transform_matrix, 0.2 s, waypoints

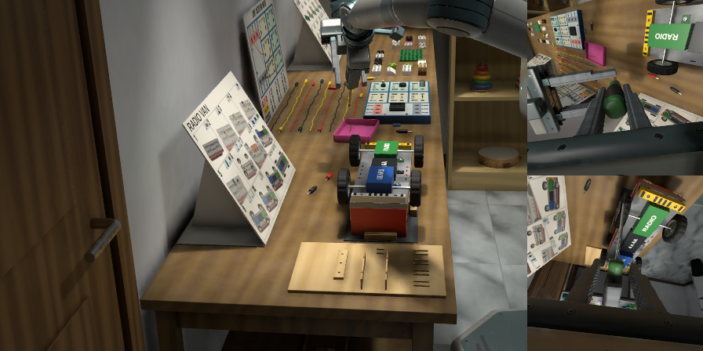R 546 -67 278, 0 66 -75, -100 2 1, 52. L 544 -41 297, 1 -71 -70, 0 70 -71, 30. Base. Camera 718 1789 760, 3 -93 -36, -100 -1 -6
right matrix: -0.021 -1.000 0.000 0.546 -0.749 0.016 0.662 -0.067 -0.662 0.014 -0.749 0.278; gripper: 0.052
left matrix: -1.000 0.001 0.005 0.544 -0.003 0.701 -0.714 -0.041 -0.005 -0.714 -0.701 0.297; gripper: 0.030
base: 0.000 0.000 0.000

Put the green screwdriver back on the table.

right matrix: -0.019 -1.000 0.000 0.546 -0.750 0.014 0.662 -0.068 -0.662 0.013 -0.750 0.278
left matrix: -1.000 0.001 0.006 0.544 -0.003 0.700 -0.714 -0.041 -0.005 -0.714 -0.700 0.297; gripper: 0.019
